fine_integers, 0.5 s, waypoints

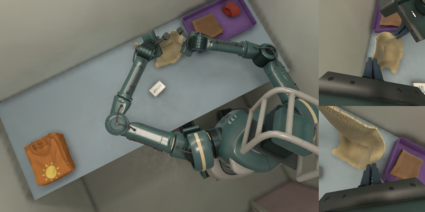R 547 102 927, 38 10 -92, 71 -67 22, 4. L 572 239 1017, 53 -36 -77, -85 -18 -50, 3. Base. Camera 129 351 2061, 13 -4 -99, -25 -97 0
54701,10238,92711,27424,12490,5982,400,57238,23881,101731,-20988,19476,-10248,270,0,0,0

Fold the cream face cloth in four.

54030,7214,97449,25010,15784,6401,0,54732,22095,105218,-20856,19430,-10262,0,3,7,0
